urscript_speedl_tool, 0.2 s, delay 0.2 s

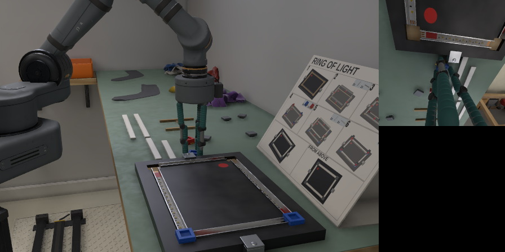R 15 358 930, 0 100 0, -42 1 -91, 33. Base. Camera 381, 0 30 95, 100 0 0

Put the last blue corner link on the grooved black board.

speedl(in_tool([-0.011, 0.043, -0.133, -0.02, -0.04, -0.13]), a=5)
rq_move(208)
set_base([0.000, 0.000, 0.00])
